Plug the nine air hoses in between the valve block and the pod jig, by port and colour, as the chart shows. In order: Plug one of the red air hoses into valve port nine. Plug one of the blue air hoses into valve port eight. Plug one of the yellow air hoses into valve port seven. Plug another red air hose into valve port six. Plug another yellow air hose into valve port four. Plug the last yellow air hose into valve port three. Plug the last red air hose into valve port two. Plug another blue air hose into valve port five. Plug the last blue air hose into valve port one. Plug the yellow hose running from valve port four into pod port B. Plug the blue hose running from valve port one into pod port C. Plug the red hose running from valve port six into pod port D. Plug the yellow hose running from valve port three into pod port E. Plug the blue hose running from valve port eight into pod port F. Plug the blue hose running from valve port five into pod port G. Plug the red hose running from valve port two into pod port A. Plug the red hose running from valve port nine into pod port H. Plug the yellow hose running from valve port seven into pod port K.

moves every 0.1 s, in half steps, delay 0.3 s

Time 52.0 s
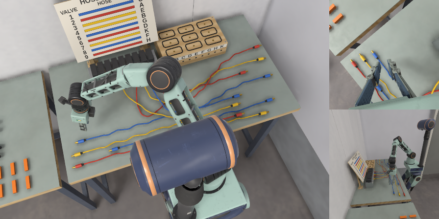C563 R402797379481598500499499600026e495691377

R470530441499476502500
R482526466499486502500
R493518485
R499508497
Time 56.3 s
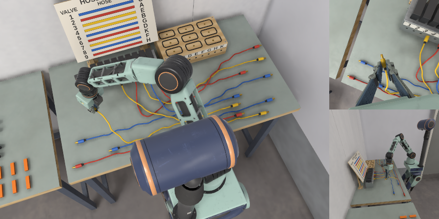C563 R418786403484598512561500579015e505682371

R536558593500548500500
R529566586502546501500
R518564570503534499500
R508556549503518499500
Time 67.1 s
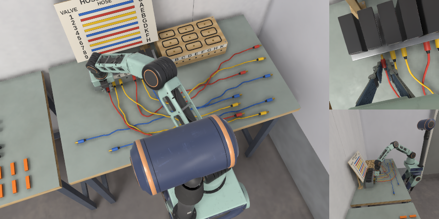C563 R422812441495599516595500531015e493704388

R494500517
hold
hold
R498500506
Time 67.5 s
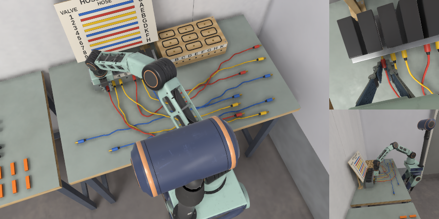C563 R422812442496599514595500531015e492707389

R501500496
R502498494
R499494496
R497496503
R497498508
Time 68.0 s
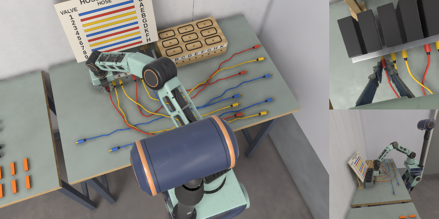C563 R422812441494599515595500531015e493705388

R496500511
R495500513
hold
hold
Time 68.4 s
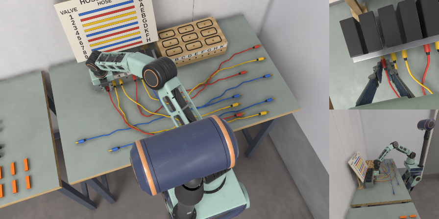C563 R422811442494599516595500532015e493705388

hold
R494500517
R491500526
R490500528
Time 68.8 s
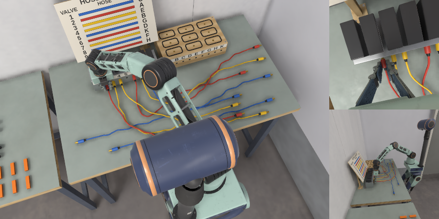C563 R422811443495599515595500531015e492706389

R489500532
R489502532
R491500526
R498498506
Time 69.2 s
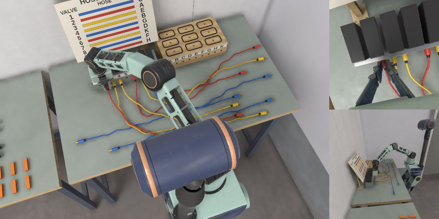C563 R421811444496599513595500531015e491710390

R501498496
R503498492
hold
hold
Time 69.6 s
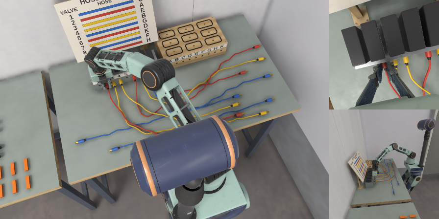C563 R421811445495599515595500531014e491709390

R501498498499500497511
R500500500
R500500500500500500500
R502496501
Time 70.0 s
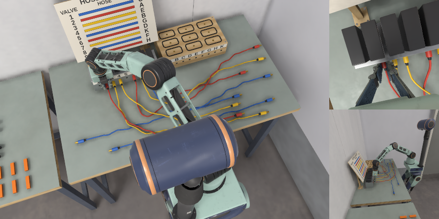C563 R421812445494599516595500532014e492707389

R501478498
R501460492500498500500
R504448476500484500500
R509446456502468501500
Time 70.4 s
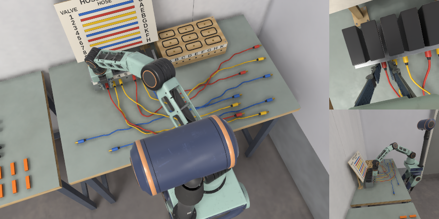C563 R421811445495599515595500532026e492708389

R512452428502456501500e548438478
R515464406500446500500
R516476398500442500500
R518486394500440500500
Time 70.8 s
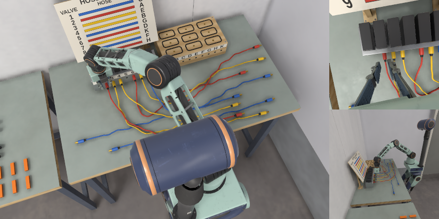C563 R422800438492598516589500546026e496700386

R518492392497440501500
R519496395497442501500
R519500396498442499500
R516504393498440499500
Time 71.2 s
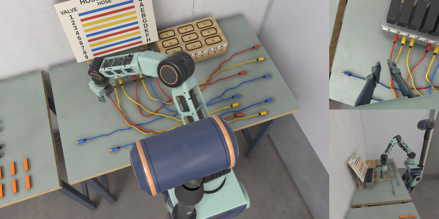C563 R426795416486598512561499580026e507687379

R516508393497440501500e528488493
R519512396497442501500e526492498
R519518396497442501500e516498503
R516522400497444501500e506502506
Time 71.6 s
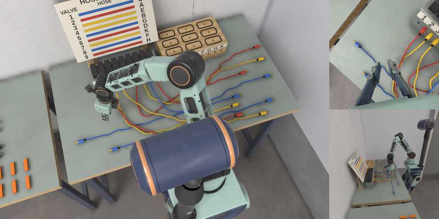C563 R429796393482598505520499598026e514680374

R514528416498454499500e497508509
R510530440498468499500
R506528464498482499500
R503520486
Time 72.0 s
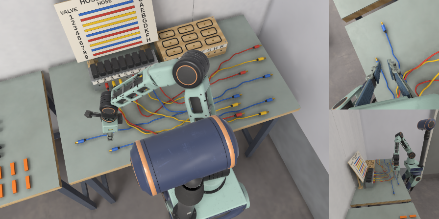C563 R433800371481598496479499598026e517679373

R501512496
hold
hold
hold
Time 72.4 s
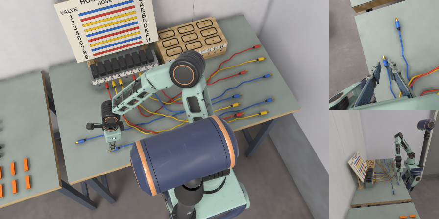C563 R434805364481598494468500595026e515680375

R506518502
R511540504
R511552504
R509552503499502502500
R506542502
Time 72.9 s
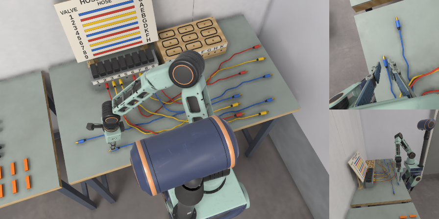C563 R435807364481598494468500595026e514681375

R504528501
R502516501
R500508500
hold
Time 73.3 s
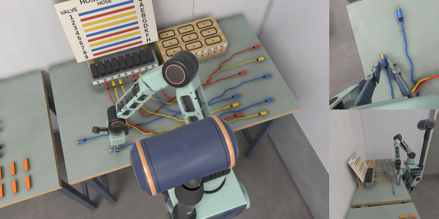C563 R437817365481598493468501595026e509685378

R500502500
hold
hold
R500502500500500500475
hold
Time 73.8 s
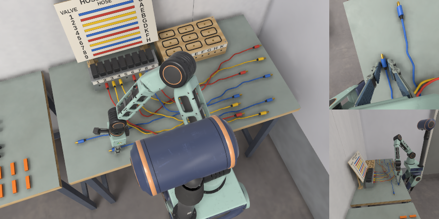C563 R437820365481598493468500595026e508685378

hold
hold
hold
hold
hold
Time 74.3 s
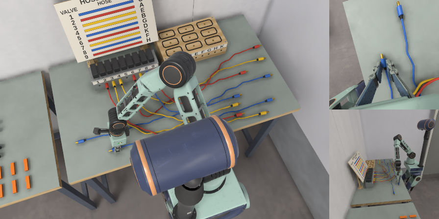C563 R437820365481598494469500595015e508685378

hold
R499476502500506500500
R500450506500514500500
R505422521501530498500
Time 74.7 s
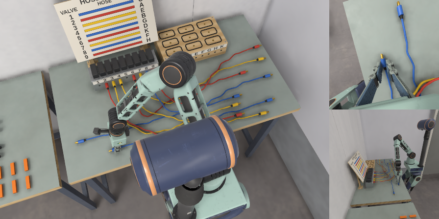C563 R437820365481598493468500595015e508685378

R510408539501546498500
R513412561500554500500e555458458
R515428579498556499500e545472469
R520446596498556499500e531484479
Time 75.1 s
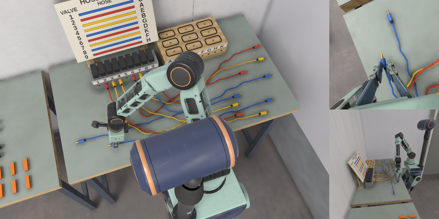C563 R438807368480598497485500599015e513679373

R521464605500554500500
R521480611502556501500
R519494610501554498500
R518506612501554498500
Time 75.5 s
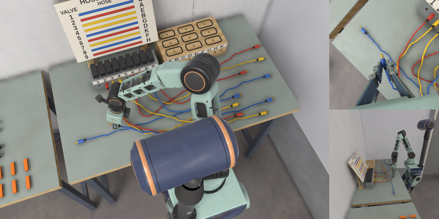C563 R442793386480598505526501597015e523673365

R519516610503556499500
R516526607503556499500
R514534606503554499500
R510546605503554499500e466544550
